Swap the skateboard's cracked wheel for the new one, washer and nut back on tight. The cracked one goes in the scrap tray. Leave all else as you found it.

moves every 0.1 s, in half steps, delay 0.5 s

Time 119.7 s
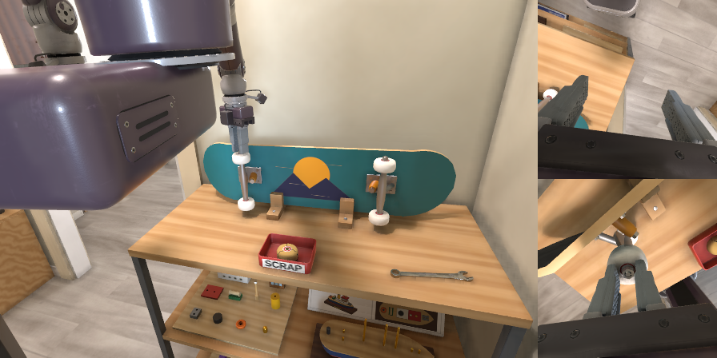C524 R472569453500600500571500430023e472466401 L398538402500600500401500512094e392416379

R499498498500610500505
R499498498500612500500
R499498498502612499500
R499498498501610497500
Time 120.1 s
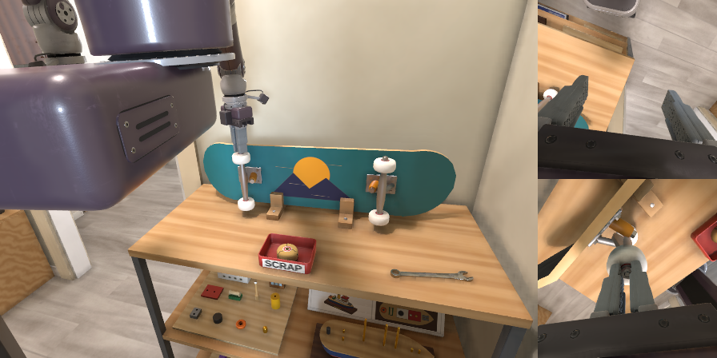C524 R472569453500600500547500411013e472465401 L398538402500600500401500512094e392416379

R499498498499612498500
R499498498500612500500
R499498498500610500500
R499498498502610499500
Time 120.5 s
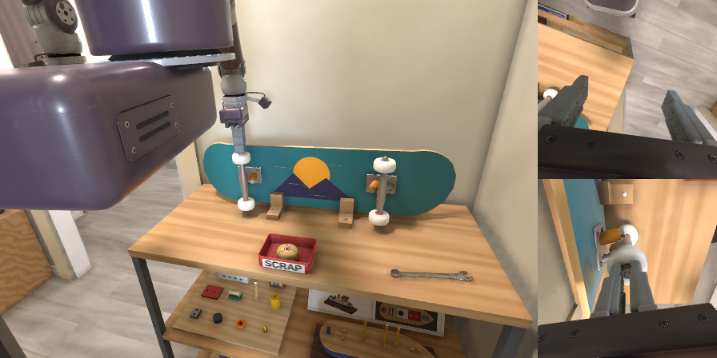C524 R472569453500600500469500405013e472465401 L398538402500600500401500512094e392416379

R499498498502612499500
R499498498502612499500
R499498498500612500500
R499498498500610500500
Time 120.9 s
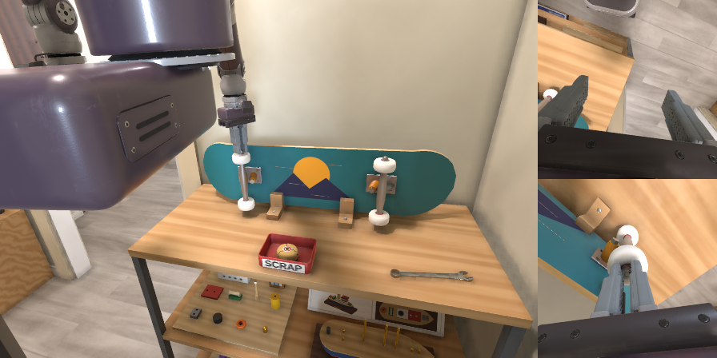C524 R472569453501600500410500457013e472466401 L398538402500600500401500512094e392416379

R501498497502610499500
R501498497502612499500
R501498497502612499500
R499498498500612500500
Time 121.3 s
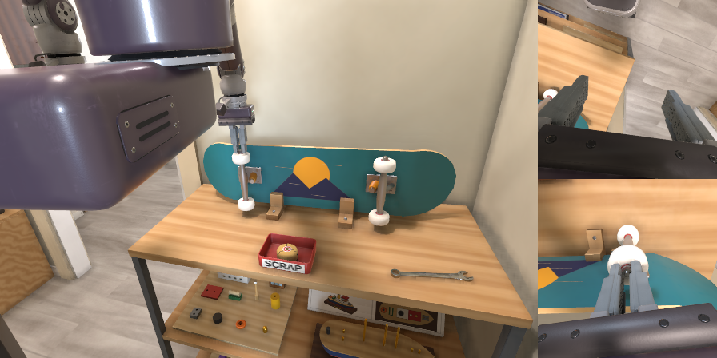C524 R472569453500600500406501535013e472466401 L398538402500600500401500512094e392416379

R499498498500610500500
R499498498499610498500
R501498497501612497500
R501498497501612497500
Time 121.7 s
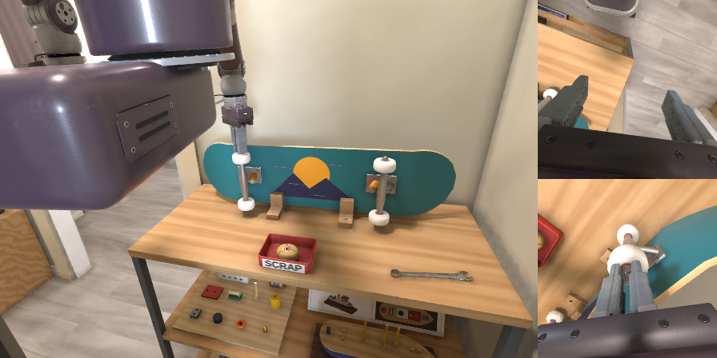C524 R472569453500600500461500592013e472465401 L398539402500600500401500512094e392416379

R501498497502612499500
R499498498502612499500
R499498498500604500500
R499498498500566500500
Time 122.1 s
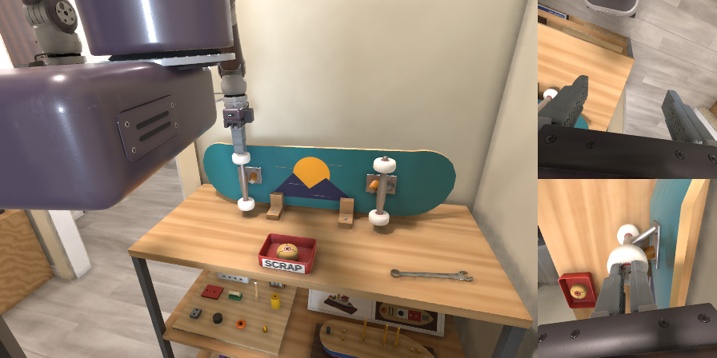C524 R472569453500600499539501592013e472466401 L398538402500600500401500512094e392416379

hold
hold
hold
R501498497500500500510
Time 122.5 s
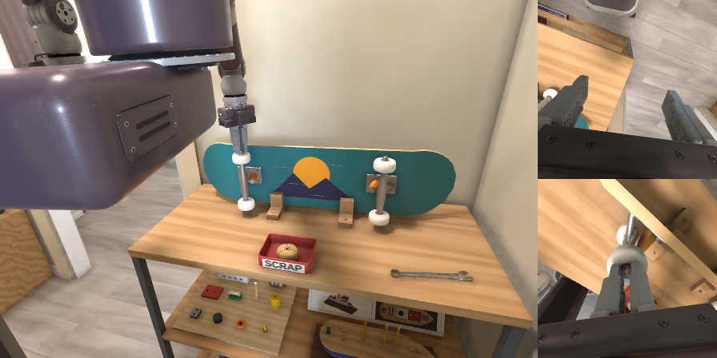C524 R472569453499600500593501537013e473466401 L398538402500600500401500512094e392416379

hold
hold
hold
R499498498500478500500
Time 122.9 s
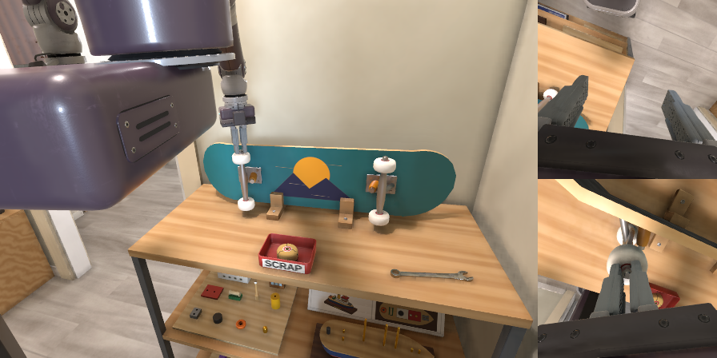C524 R472569453499600500596501527013e473466401 L398538402500600500401500512094e392416379

R499498498500438500500
R499498498500406500500
R501496497500396500500
R501496497501394502500
R500498496501394502500
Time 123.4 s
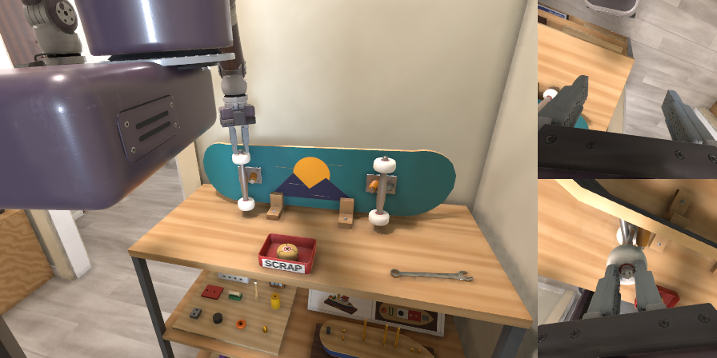C524 R472569453499600500596501528023e473466401 L398538402500600500401500512094e392416379

R500498496500394500500
R499498498500396500500
R499498498498396501500
R501498497498396501500
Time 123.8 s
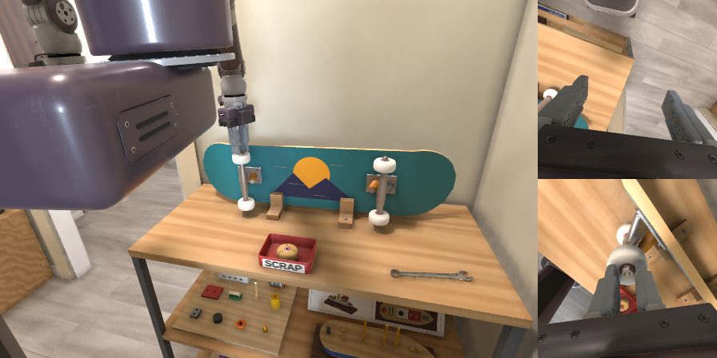C524 R472569453500600500559500581023e472466401 L398538402500600500401500512094e392416379

R501498497499396503500
R501498497501394502500
R499498498500394500500
R499498498500394500500
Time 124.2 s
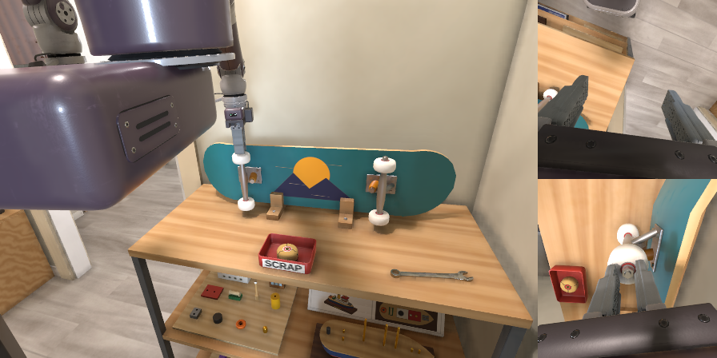C524 R472569453500600500487500599023e472465401 L398538402500600500401500512094e392416379

R499498498498396501500
R501498497498396501500
R501498497501394502500
R501498497501394502500
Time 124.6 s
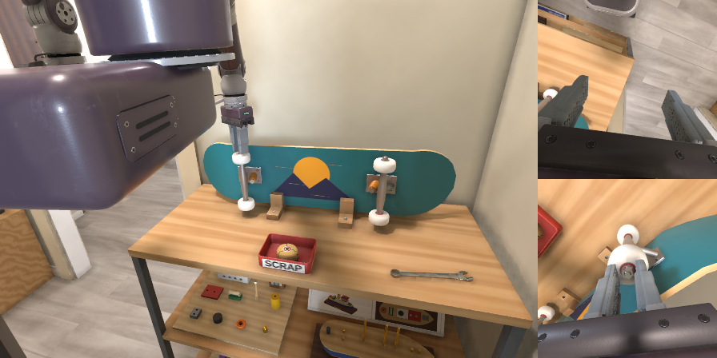C524 R472569453500600500422500563023e472465401 L398538402500600500401500512094e392416379

R501498497500394500500
R499498498500396500500
R499498498500396500500
R499498498501394502500
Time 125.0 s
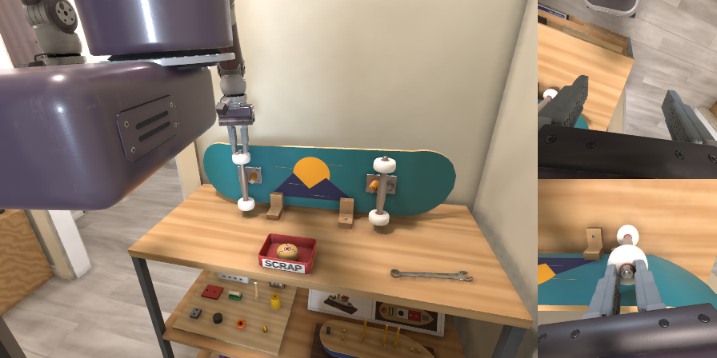C524 R472569453500600500400500492023e472465401 L398538402500600500401500512094e392416379

R501498497500418500500
R501498497500458500500
hold
hold
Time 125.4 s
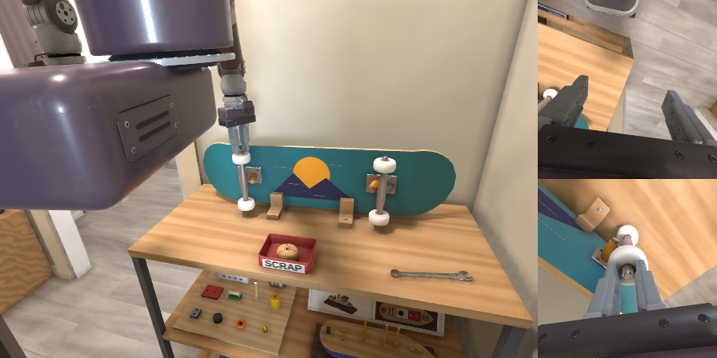C524 R472569453500600500434500425023e472465401 L398538402500600500401500512094e392416379

hold
R499498498500502500487
R499498498500508500500
R499498498500544500500
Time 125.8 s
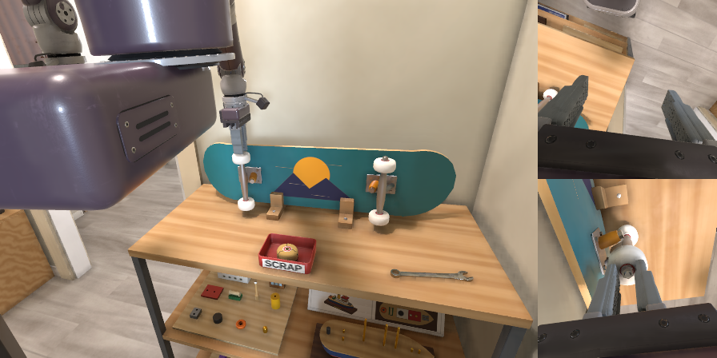C524 R472569453500600500476500403023e472465401 L398538402500600500401500512094e392416379

R499498498500582500500
R499498498502602499497
R499498498502606499505
R499498498500606500500
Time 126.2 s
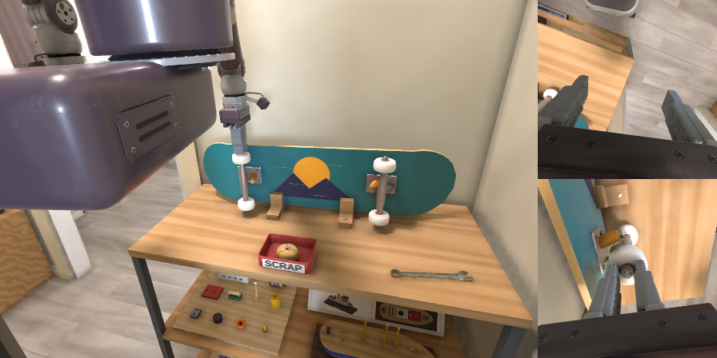C524 R472569453500600500474500403013e472465401 L398538402500600500401500512094e392416379

R499498498500606500500
R499498498500606500500
R499498498500606500500
R499498498500608500500
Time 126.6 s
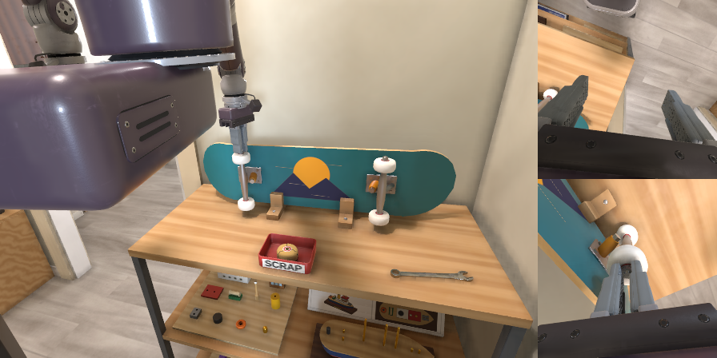C524 R472569453500600500426501433013e472465400 L398538402500600500401500512094e392416379

R499498498499608498500
R499498498499606498500
R499498498502606499500
R499498498502606499500
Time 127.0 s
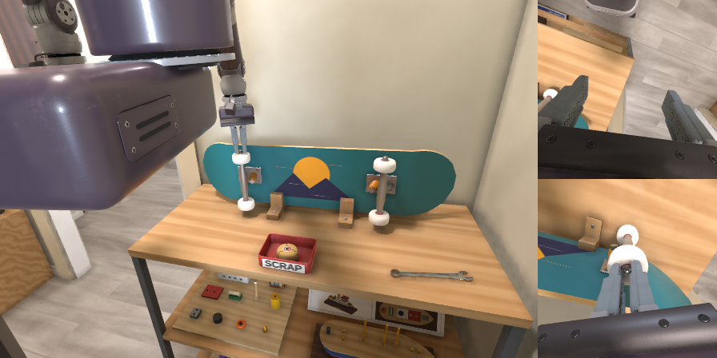C524 R472569453500600500400500504013e472466401 L398538402500600500401500512094e392416379

R499498498502606499500
R499498498502606499500
R499498498500606500500
R499498498500608500500
